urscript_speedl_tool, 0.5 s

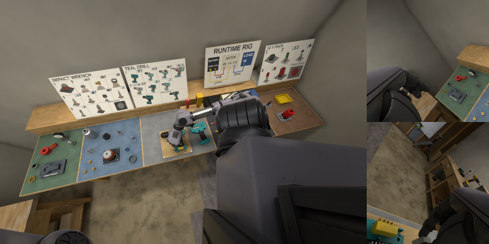R -61 803 252, -25 97 -5, -20 -10 -97, 0, tips 14 38 124, 21 57 125, 5 45 63, -12 42 56, -28 40 51. L -451 225 42, 0 100 0, 99 0 -12, 96, tips 15 12 123, 26 -105 124, 5 -106 125, -16 -106 122, -40 -102 103. Base. Head -83 62. Camera 1723, 0 89 46, 100 0 0

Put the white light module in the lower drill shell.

speedl(in_tool([0.039, 0.030, 0.044, -0.02, 0.00, -0.04]), a=5) # right
rq_move(255) # right
set_thumb([0.004, 0.000, -0.001]) # right
set_index([0.002, -0.002, 0.000]) # right
set_middle([0.000, 0.000, 0.000]) # right
set_ring([0.000, 0.002, 0.000]) # right
set_little([0.000, 0.002, -0.002]) # right
speedl(in_tool([0.000, 0.000, 0.000, 0.00, 0.00, 0.00]), a=5) # left
rq_move(0) # left
set_thumb([0.000, 0.000, 0.000]) # left
set_index([0.000, 0.000, 0.000]) # left
set_middle([0.000, 0.000, 0.000]) # left
set_ring([0.000, 0.000, 0.000]) # left
set_little([0.000, 0.000, 0.000]) # left
set_base([0.000, 0.000, 0.000])
set_head([0.00, 0.00])
